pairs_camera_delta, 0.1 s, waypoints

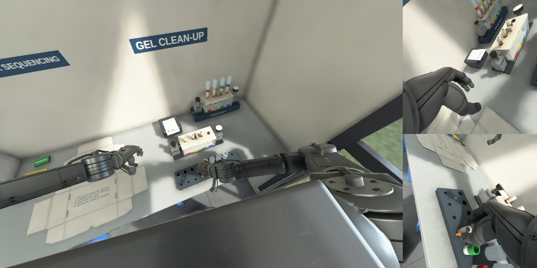R 7 205 680, 0 56 83, -83 -46 31, 11, tips 12 25 105, 20 48 105, 6 49 105, -8 34 56, -18 33 50. L -277 111 586, -1 55 83, -7 83 -55, 34, tips 13 -16 104, 20 -62 105, 5 -62 105, -9 -34 55, -18 -33 50. Base. Head -14 56. Camera 1531, 0 -56 -83

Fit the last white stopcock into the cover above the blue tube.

R: position x=+2 y=-35 z=-27 rotation rx=+0.1 ry=-0.4 rz=-0.4 grip=-11 thumb thumb_x=+1 thumb_y=+11 thumb_z=-3 index index_x=-1 index_y=-7 index_z=-1 middle middle_x=-1 middle_y=-2 middle_z=-2 ring ring_x=+0 ring_y=+0 ring_z=-3 little little_x=+0 little_y=+0 little_z=-2 | L: position x=+0 y=+0 z=+0 grip=+1 thumb thumb_x=+0 thumb_y=+0 thumb_z=+0 index index_x=+0 index_y=+1 index_z=+0 middle middle_x=+0 middle_y=+0 middle_z=+0 little little_x=+0 little_y=+0 little_z=+0 | base forward=+0 left=+0 turn_left=+0.0
